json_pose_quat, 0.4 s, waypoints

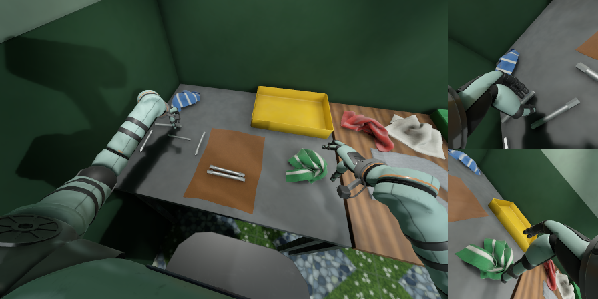R 449 -220 942, 29 7 -96, 93 23 29, 81, tips 13 -10 103, 18 89 104, 3 90 105. L 581 379 844, -6 0 -100, -99 -13 6, 26, tips 13 -20 105, 18 -59 106, 3 -59 105. Base. Head 14 49. Camera 121 20 1381, 56 16 -81, 25 -97 -3
{"right": {"position": [0.449, -0.220, 0.942], "rotation": [0.091, 0.607, 0.780, 0.118], "gripper": 0.081, "thumb": [0.013, -0.010, 0.103], "index": [0.018, 0.089, 0.104], "middle": [0.003, 0.090, 0.105]}, "left": {"position": [0.581, 0.379, 0.844], "rotation": [0.021, 0.753, -0.657, -0.021], "gripper": 0.026, "thumb": [0.013, -0.020, 0.105], "index": [0.018, -0.059, 0.106], "middle": [0.003, -0.059, 0.105]}, "base": [0.000, 0.000, 0.000], "head": [0.250, 0.848]}

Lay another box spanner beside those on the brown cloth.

{"left": {"position": [0.609, 0.442, 0.826], "rotation": [0.003, 0.762, -0.648, -0.001], "gripper": 0.030, "thumb": [0.013, -0.019, 0.105], "index": [0.018, -0.060, 0.106], "middle": [0.003, -0.060, 0.105]}, "head": [0.248, 0.848]}
